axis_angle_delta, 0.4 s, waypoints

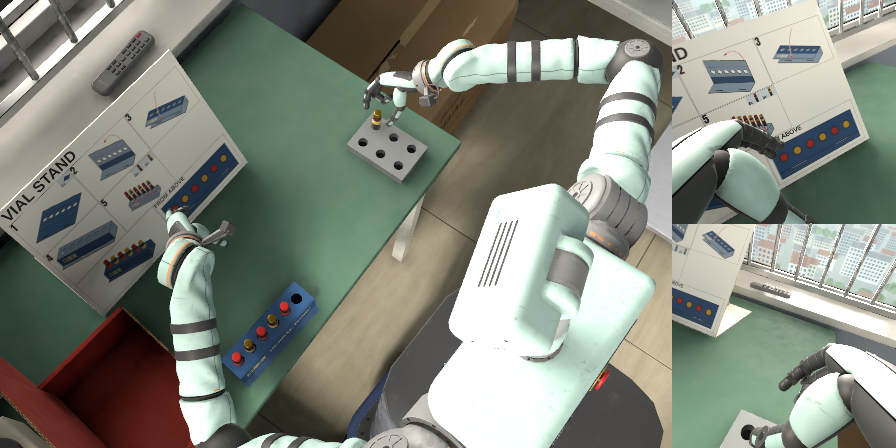R 515 -299 123, 2 49 -87, 100 -4 0, 28, tips 13 11 105, 13 67 105, 5 36 62. L 603 100 151, -5 -47 -88, -100 1 5, 81, tips 13 11 103, 18 -89 104, 3 -89 105. Base. Camera 121 333 1367, 23 -30 -93, -77 -63 1

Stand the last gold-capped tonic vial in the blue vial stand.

right position: 1.1 -5.2 -0.8; rotation: 0.08 -0.03 -1.00 6.9; gripper: 2.8; thumb: 0.0 0.0 0.0; index: 0.0 0.0 0.0; middle: 0.0 0.0 0.0
left position: 0.0 0.0 0.0; thumb: 0.0 0.0 0.0; index: 0.0 0.0 0.0; middle: 0.0 0.0 0.0
base: 0.0 0.0 0.0
